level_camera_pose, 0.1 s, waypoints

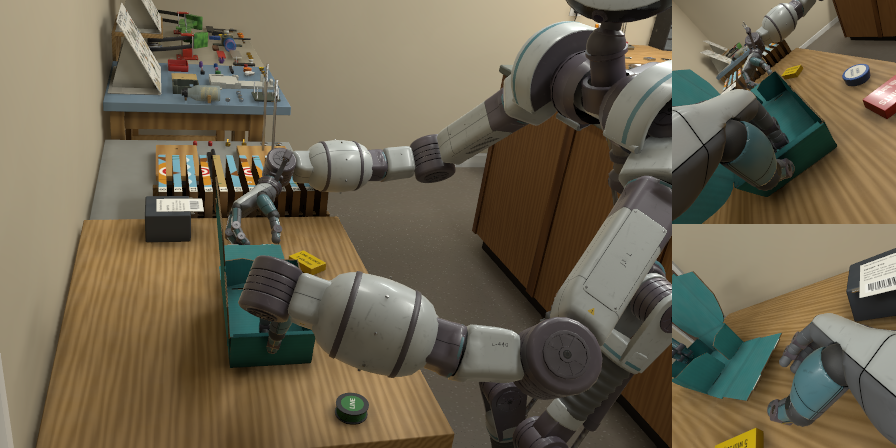R -114 766 1490, 36 50 -79, -92 9 -37, 55, tips 21 20 153, 30 96 155, 6 96 154. L -47 746 1055, -4 98 17, 9 17 -98, 3, tips 21 -44 152, 29 -69 155, 6 -67 153. Base. Camera 1610, 4 43 90, 100 -9 0
R471691623536550421408509463055t500500500i500500500m500500500 L488686514496598517509517402003t500500500i500500500m500500500 B500500500

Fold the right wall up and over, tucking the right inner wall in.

R471691622537550422408509463055t500501500 L489688512494597524508524403000t503477492i500518493m501506496
